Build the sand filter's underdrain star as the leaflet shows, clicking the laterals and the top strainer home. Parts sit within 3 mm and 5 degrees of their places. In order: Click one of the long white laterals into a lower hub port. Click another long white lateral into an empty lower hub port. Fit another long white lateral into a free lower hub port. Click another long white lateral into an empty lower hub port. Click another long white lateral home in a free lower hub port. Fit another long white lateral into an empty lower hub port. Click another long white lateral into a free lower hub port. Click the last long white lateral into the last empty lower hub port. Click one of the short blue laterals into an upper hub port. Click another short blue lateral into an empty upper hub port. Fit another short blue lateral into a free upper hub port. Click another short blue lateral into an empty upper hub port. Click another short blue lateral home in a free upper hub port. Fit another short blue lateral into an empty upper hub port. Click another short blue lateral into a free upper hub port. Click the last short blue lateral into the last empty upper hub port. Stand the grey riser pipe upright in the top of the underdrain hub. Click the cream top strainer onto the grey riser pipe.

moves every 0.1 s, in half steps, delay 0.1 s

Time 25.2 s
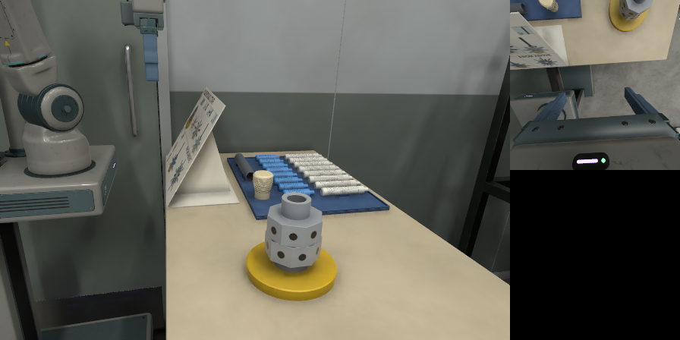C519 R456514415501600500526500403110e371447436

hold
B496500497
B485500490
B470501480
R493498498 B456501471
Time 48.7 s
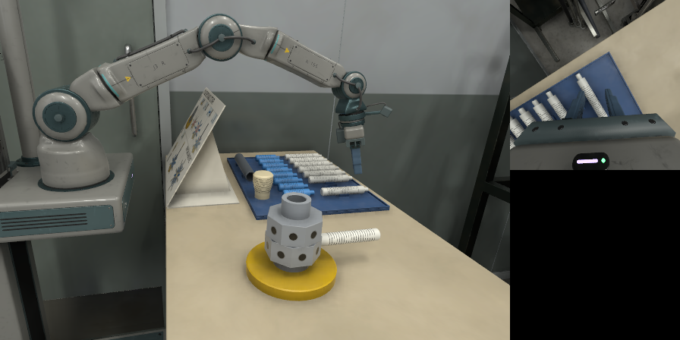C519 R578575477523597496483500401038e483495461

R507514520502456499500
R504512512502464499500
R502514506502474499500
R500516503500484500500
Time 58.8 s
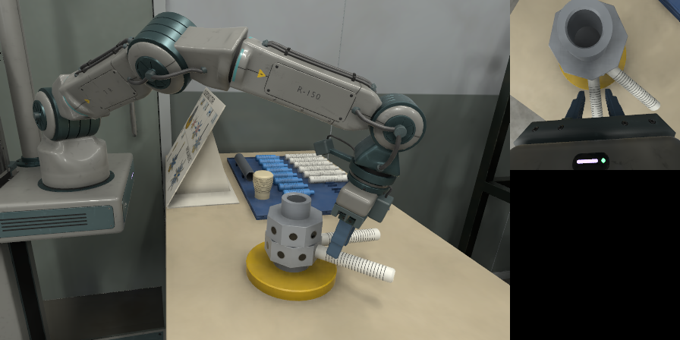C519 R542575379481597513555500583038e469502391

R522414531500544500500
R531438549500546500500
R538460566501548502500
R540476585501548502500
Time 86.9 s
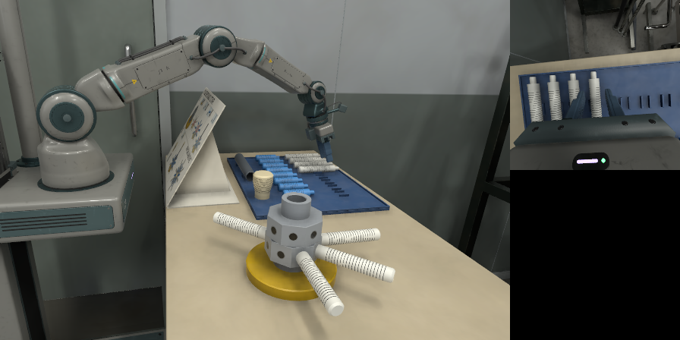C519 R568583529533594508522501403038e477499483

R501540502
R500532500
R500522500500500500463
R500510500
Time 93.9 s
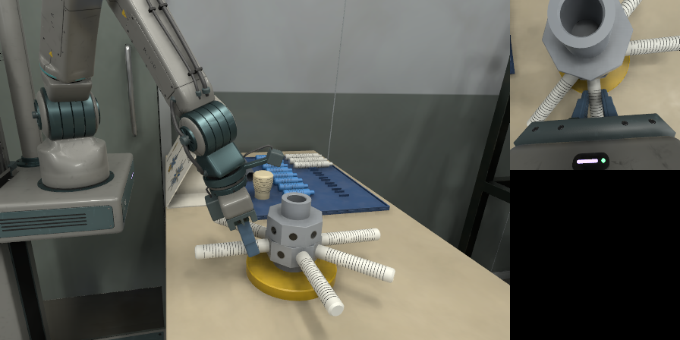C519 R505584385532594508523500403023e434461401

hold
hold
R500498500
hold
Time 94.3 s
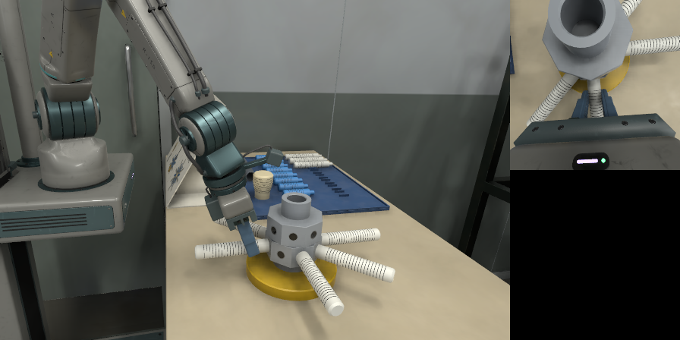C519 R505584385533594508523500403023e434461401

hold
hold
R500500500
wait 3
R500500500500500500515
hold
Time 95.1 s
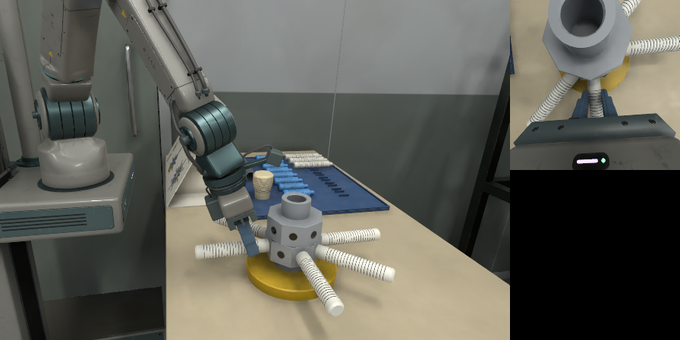C519 R505584385533594508523500403023e434461401

hold
hold
hold
R497486500
R494466499
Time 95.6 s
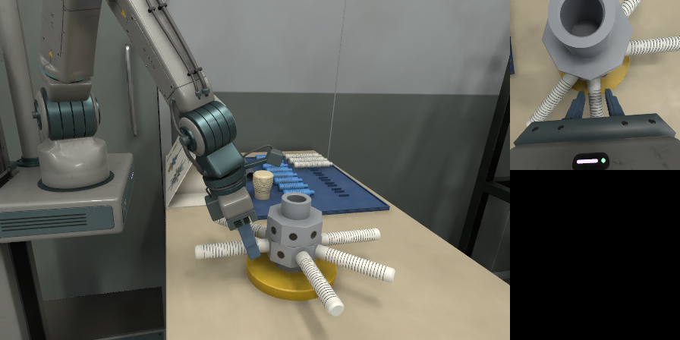C519 R505584385533594508523500403038e434461401

R492454506
R489454518
R485458543500500497500
R480462574
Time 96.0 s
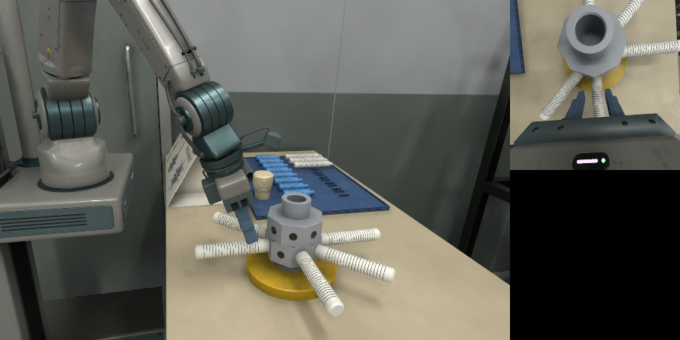C519 R504575386533594508523500403038e430456407

R487470601
R508478616
R529488618
R544494614
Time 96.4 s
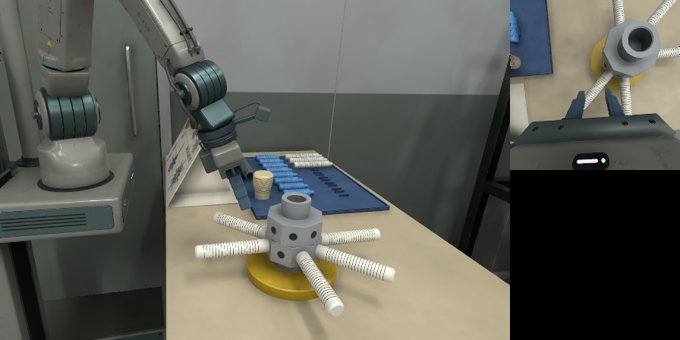C519 R502569406534594508523500403038e425450420

R556500610500500497500
R562502608
R564504607
R565504609
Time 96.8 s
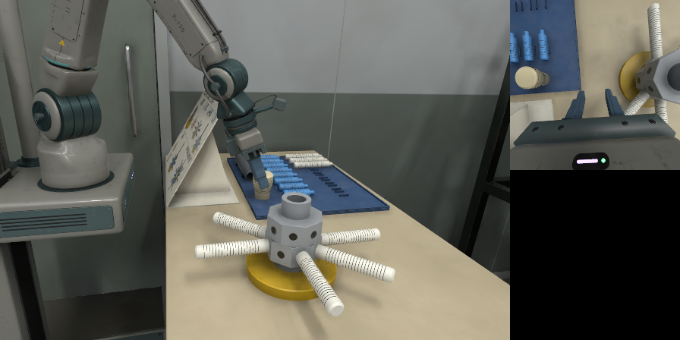C519 R510568428535593508523499403038e432449430

R565504609500500497500
R565506609
R563506610500500497500
R561506611500500497500
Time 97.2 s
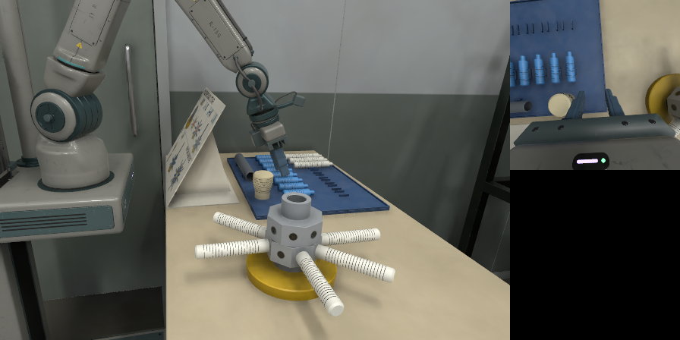C519 R525569454536593508523500403038e442453442

R559506611500500497500
R559506611500500497500
R557506612499500496500
R555506613501500494500
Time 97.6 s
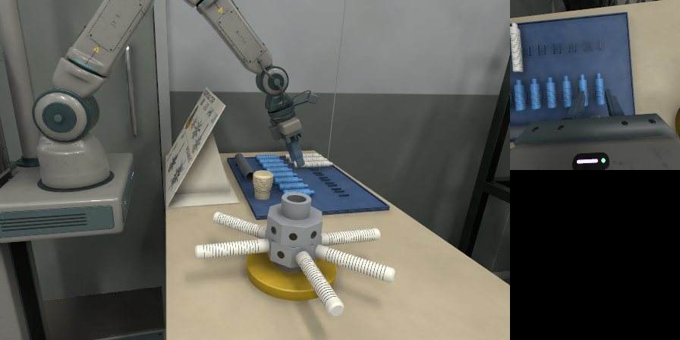C519 R538571478537592509523500403038e451459457

R553508613
R554508611500500497500
R554508614500500497500
R552508615502500496500
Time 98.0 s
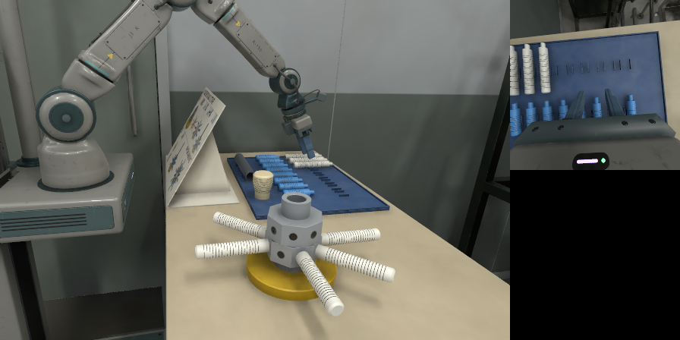C519 R549572503539591509523500403038e458468473

R551510611501500494500
R549514608
R541516596500500497500
R535516578500500497500
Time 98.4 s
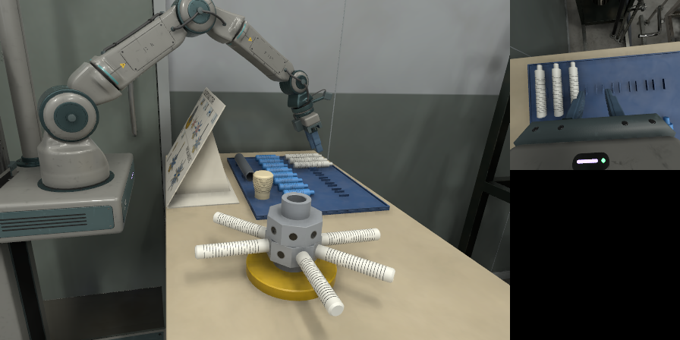C519 R559574528541591509523499403038e464483487

R526518556
R515524534
R508526514500500497500
R502524503
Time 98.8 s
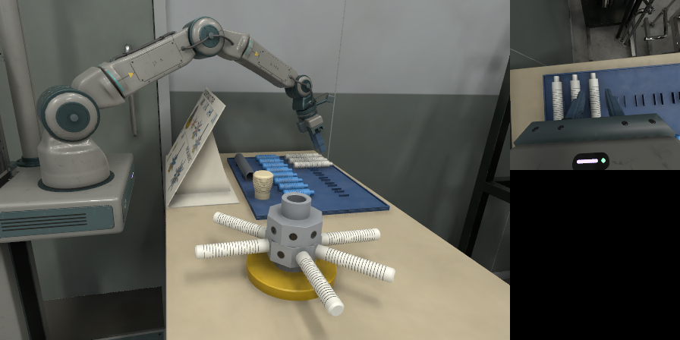C519 R564579541542590509522499403038e468495494

R500518500
hold
hold
hold
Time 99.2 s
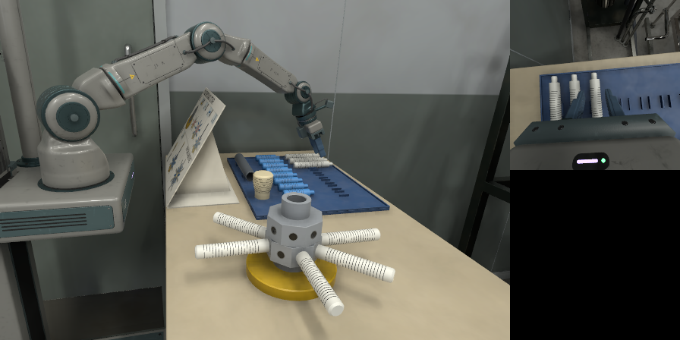C519 R565583541543590509522499403038e469497495

R500500500
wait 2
R500502500
R503516500503500500500
R506532501
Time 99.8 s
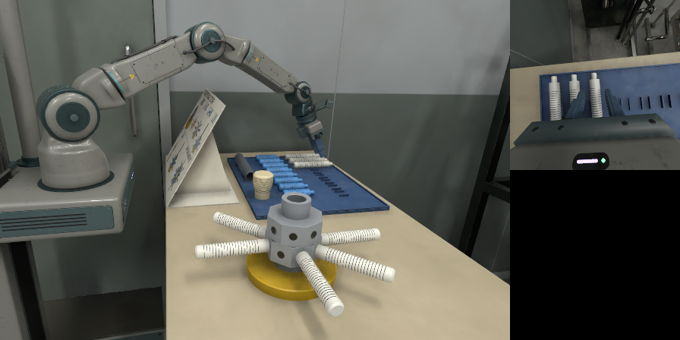C519 R565583541543590509522499403038e469497495

R506542501
R503540500
R500530500
R499520498500500500462
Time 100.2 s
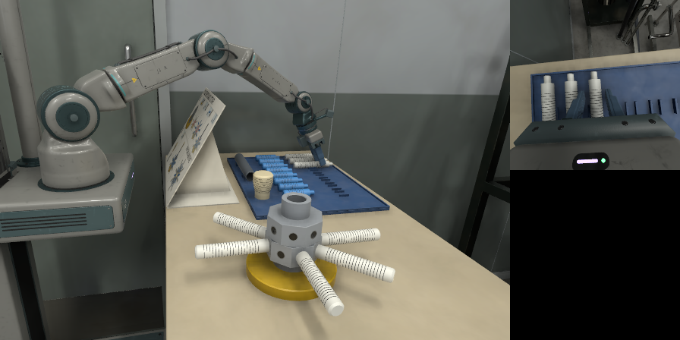C519 R566591542543590510522500403038e471502496

R499510498
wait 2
R500500500
R500484500
R499464496500502500500
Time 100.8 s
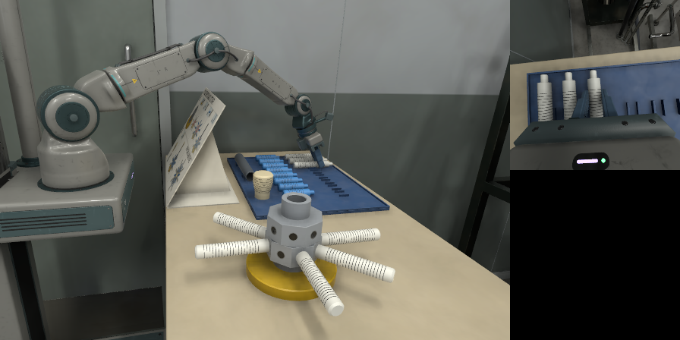C519 R565593541543590510522500403023e471503496

R493450478500512500500
R485450456500522500500
R477446428500532500500
R468444402498540501500
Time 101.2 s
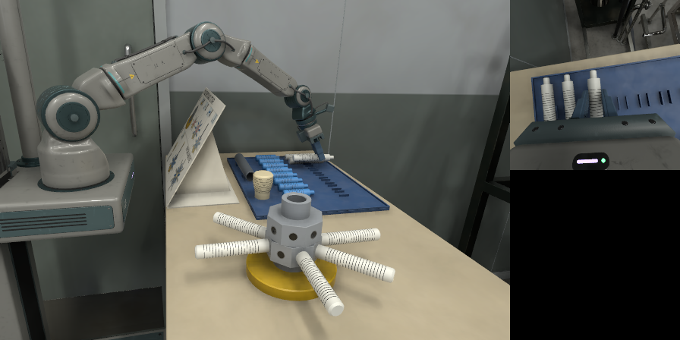C519 R564584537544590507514501401023e468496495

R461448385498542501500
R457454383500542500500
R454460380500540500500
R451466379498540501500
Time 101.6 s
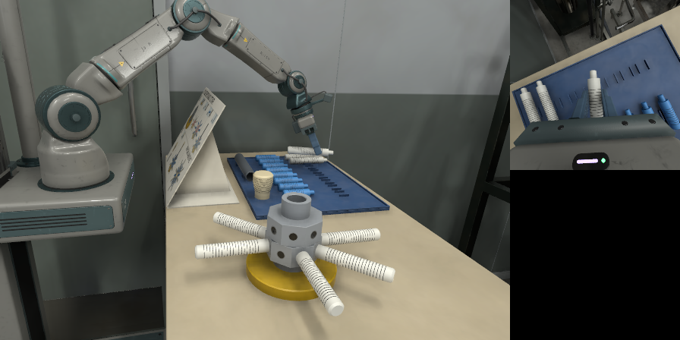C519 R557573514544590494485501401023e458480492

R450474378498540501500
R449478379498540501500
R446482379498540501500
R443488378498540501500
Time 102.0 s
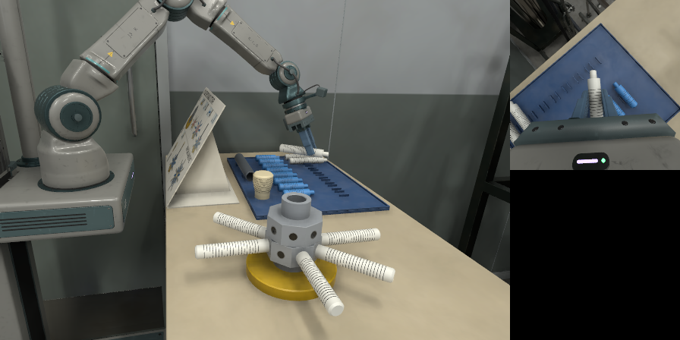C519 R547567488540590482457501410023e450469487

R443494378500540500500
R444498380500540500500
R444506380498540501500
R445516381498540501500
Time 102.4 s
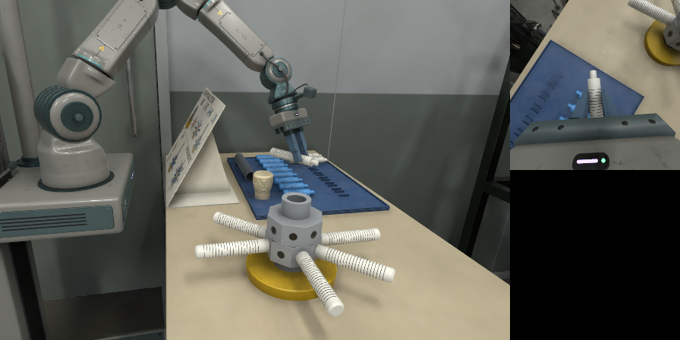C519 R536566462533590471433501426023e445463482

R446530386498540501500
R449542389500542500500
R452552394500540500500
R458554402500538500500
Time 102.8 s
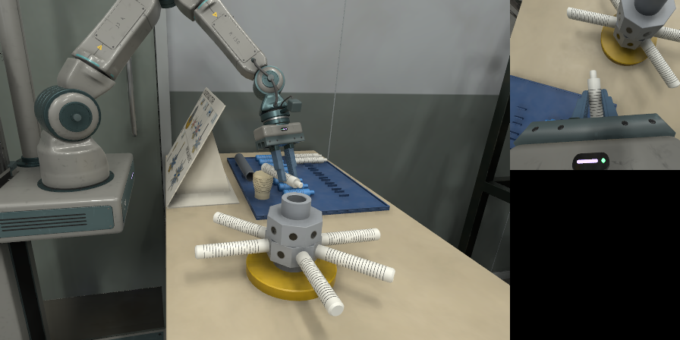C519 R525572437523590463414501449023e448463480

R467548418498534501500
R480538435498526501500
R493522456500516500500
R500510473
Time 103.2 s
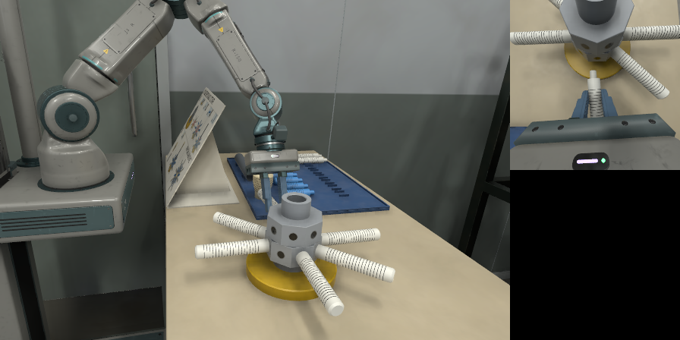C519 R518582419512590458404500472023e457470477

R501504487500502500500
R501502494
hold
hold
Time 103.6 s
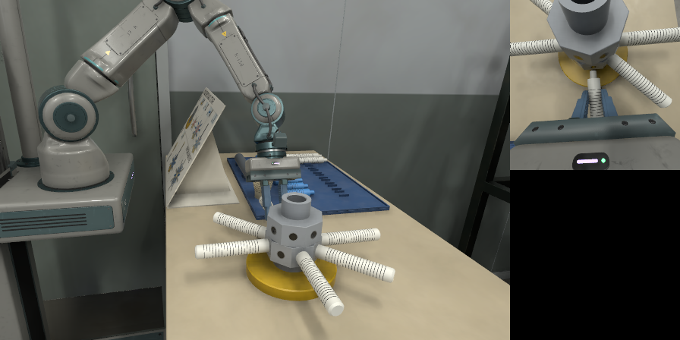C519 R518584415511590458403500475023e460471475

hold
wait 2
R499498498500502500500
R499496498503502500500
R500496497
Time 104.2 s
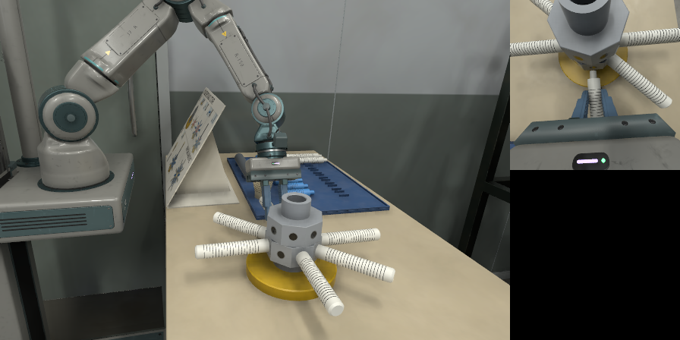C519 R518584415511590458403500475023e460471475

R500498493
R502500489
R503500488
R503500488
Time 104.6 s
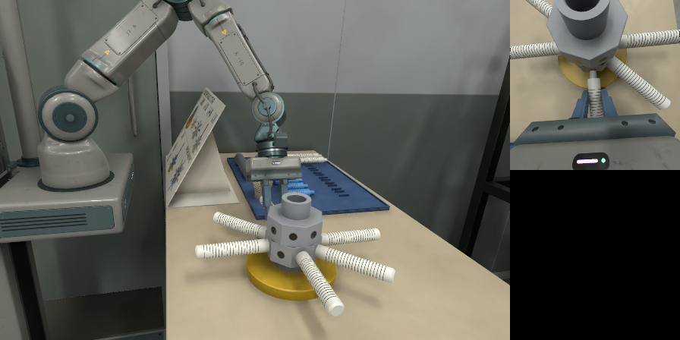C519 R519583413510590459403500476023e460470473

R502500489
R502500489
R502500489
R502500489
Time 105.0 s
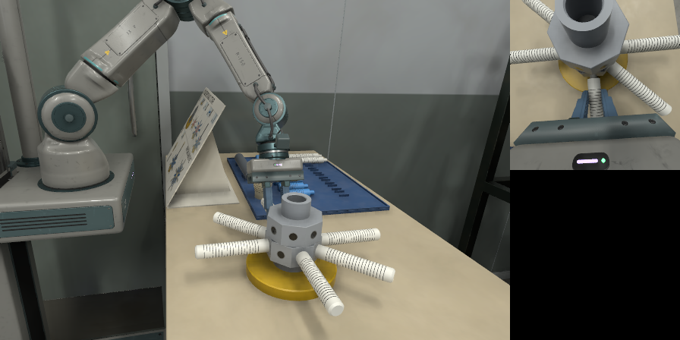C519 R519584411511590458403500476023e461470471

R502500489
R502500489
R504500485
R504500482
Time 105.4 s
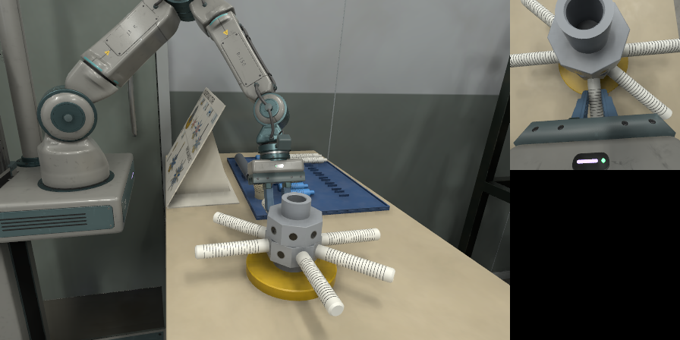C519 R520583409510591459403500476023e462471470

R505500476
R506500471
R502500499499500498500 B500500500
hold
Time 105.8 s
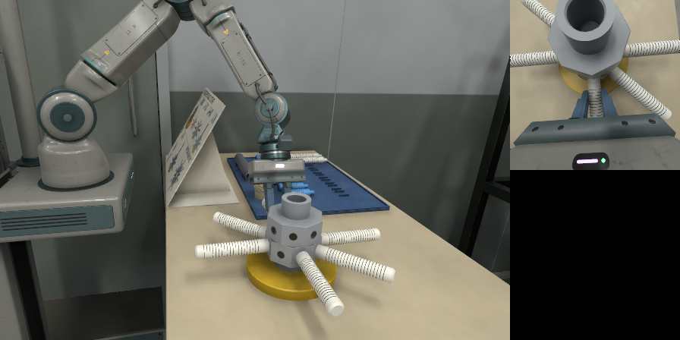C519 R520583409510591460403500476023e462470468

R500500500
hold
hold
hold
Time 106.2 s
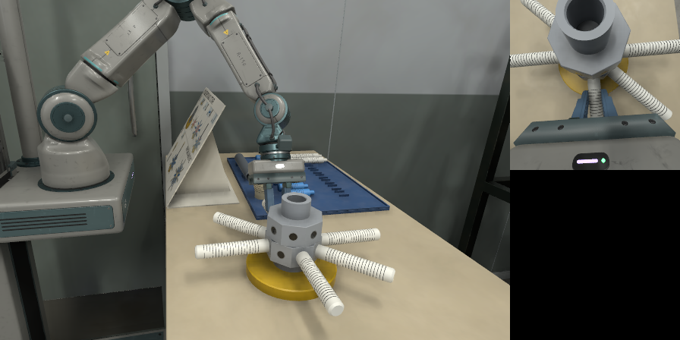C519 R520584409510591459403500476023e462470469

R498500501499502498500
R499500506
R498500507
hold
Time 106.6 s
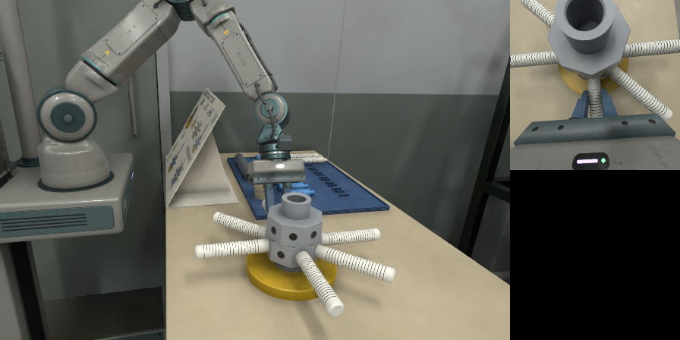C519 R520584409510591459403500476023e462470470

hold
R498500501500500500500 B500500500
hold
hold
hold
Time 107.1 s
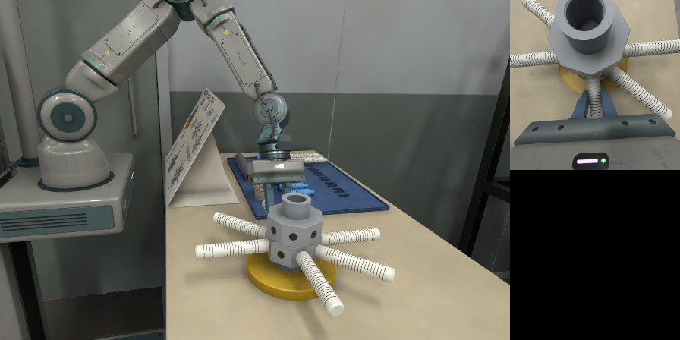C519 R520584409510591459403500476023e462471470

R500500500
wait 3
R500500500500500500515
hold
hold
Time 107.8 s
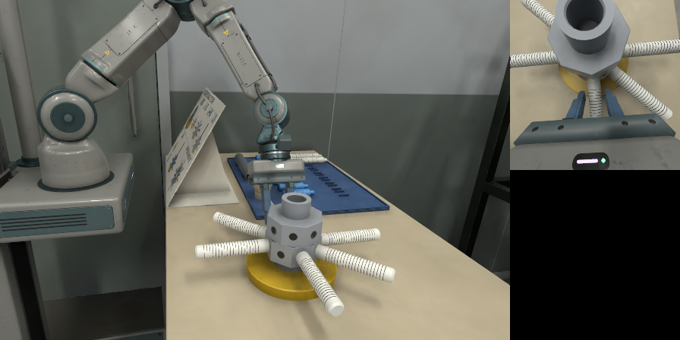C519 R520584409510591459403500476038e462471470

hold
R500494500
R498476504
R499460508
R503458515499494498500
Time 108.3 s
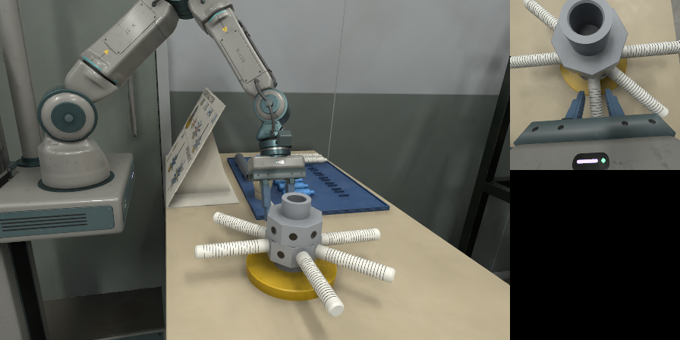C519 R519580410510591459403500476038e460469470

R511464529497484500500
R521470559497474500500
R531472586497468500500
R539474608497464500500
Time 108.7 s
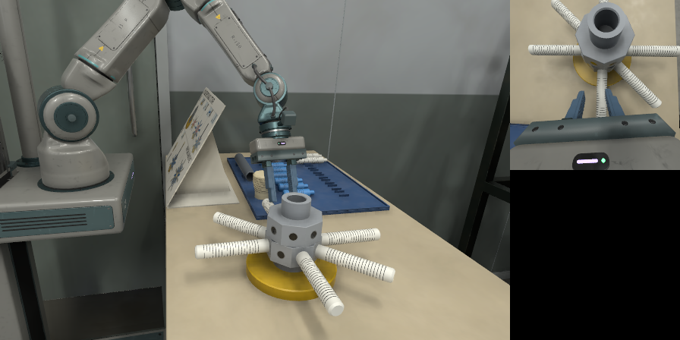C519 R522573419517590459407500463038e454465473

R542478618497462500500
R541484621497462500500
R541488621499464498500
R541494621499464498500
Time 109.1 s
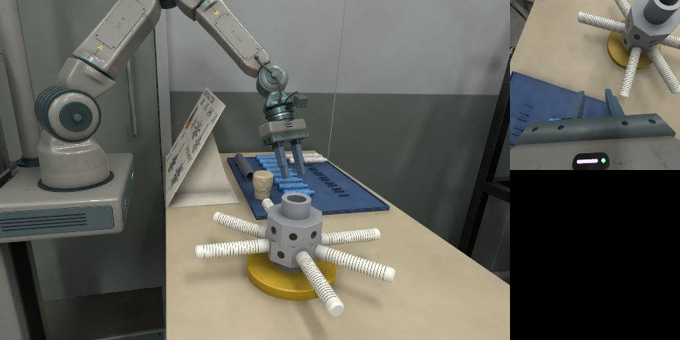C519 R530568444528589464421500439038e447463480

R544496621499464498500
R543498623499466498500
R543502623499466498500
R543504623499464498500
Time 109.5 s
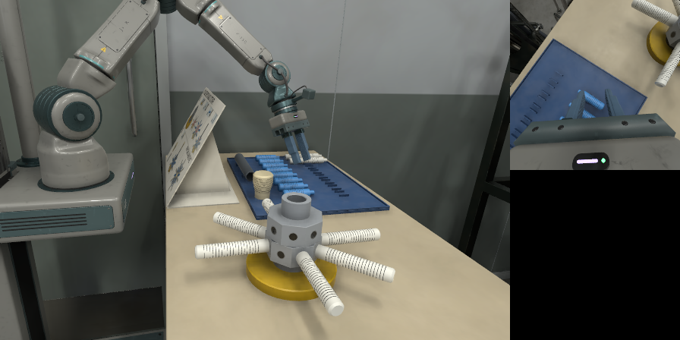C519 R539567471537588471439500421038e445466487

R543506623499464498500
R543506623500466497500
R541508624500466497500
R541510624500464497500
